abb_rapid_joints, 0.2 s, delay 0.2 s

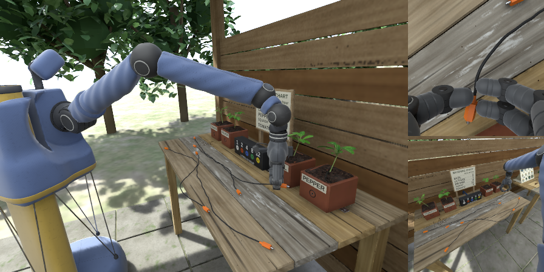R joints 11 119 -72 59 -48 52 49, 138 -1189 92, 0 1 -100, 99 17 0, 2, tips 0 -15 158, 15 9 159, -15 11 160. Torso joints 547. Base. Camera -627 -1304 524, 85 44 -29, 44 -89 -7
MoveAbsJ [11.0,118.6,-71.5,59.3,-48.0,52.2,48.9], vmax, fine, tool0;
g_MoveTo 2.4;
Set_thumb [0.0,-14.8,158.3];
Set_index [15.2,9.1,159.3];
Set_middle [-15.2,11.1,160.1];
Set_torso [546.7];
Set_base [0.0,0.0,0.0];

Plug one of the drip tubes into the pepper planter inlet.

MoveAbsJ [5.9,116.4,-73.2,54.3,-39.9,57.1,35.4], vmax, fine, tool0;
g_MoveTo 0.0;
Set_thumb [0.0,-12.2,157.0];
Set_index [15.2,8.3,158.8];
Set_middle [-15.2,8.3,158.9];
